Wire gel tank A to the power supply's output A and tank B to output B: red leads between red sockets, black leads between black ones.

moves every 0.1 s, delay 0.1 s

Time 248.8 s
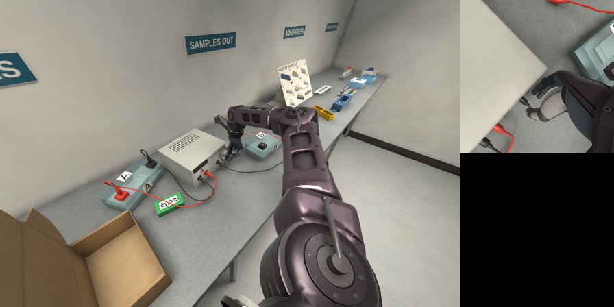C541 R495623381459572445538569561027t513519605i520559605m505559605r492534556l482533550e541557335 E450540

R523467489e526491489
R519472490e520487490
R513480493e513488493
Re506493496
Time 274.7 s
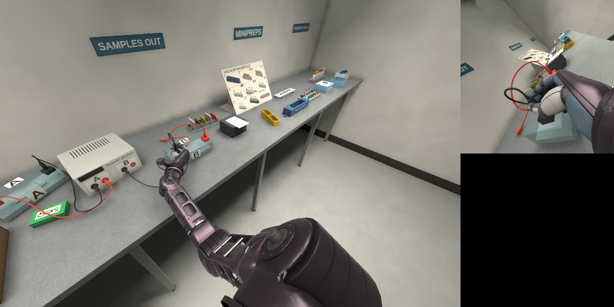C541 R441612388441500581581499559008t513529605i520550606m506549605r491536547l482535543e490624289 E450540

R500503499t502520492i498489495m499492497
R500506498t503529486i497484493m499488494
R500508498m499488494
R499508498m499487494
R499506499i498483493
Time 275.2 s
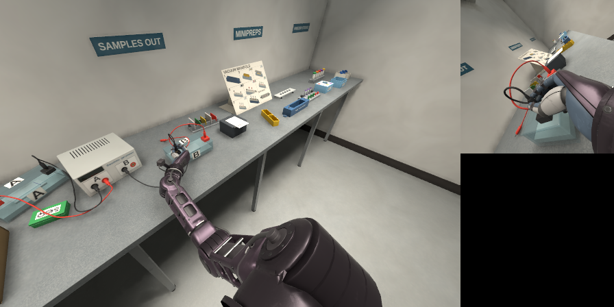C541 R441613387441500581581499559006t514530604i519550606m506549605r491536547l482535543e491624289 E450540

R499505499
hold
hold
R499500499t500522491i496489496m497489495
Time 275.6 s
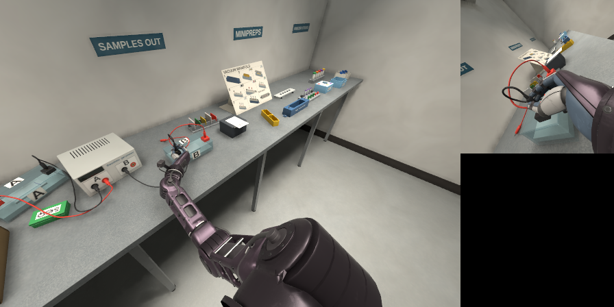C541 R441613387441500581581499559006t515530604i522549606m508549605r491536547l482535543e491624290 E450540

R499498499t500508498i498496499m499496499
Rt500499500i500501500m500501500
Rt500497500i501503500m501503500
Rt500496499i501505499m501505499
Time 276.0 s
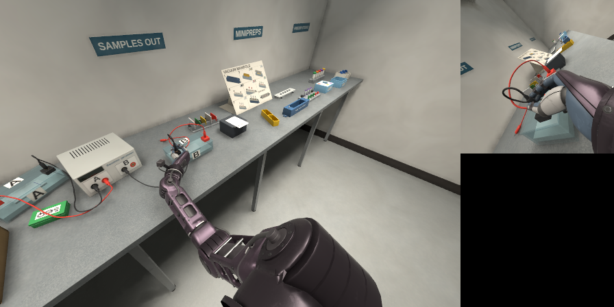C541 R441613387441500581581499559009t515529605i521550606m508550606r491536547l482535543e491624289 E450540

R500497499t499494499i500507499m499507499r500498502l500500502
R500492501t498496500i499504500m498504500r500497503l500499503
R501488502m498502500r500499505l501498505
R501490501m498500500r500500504l500499503
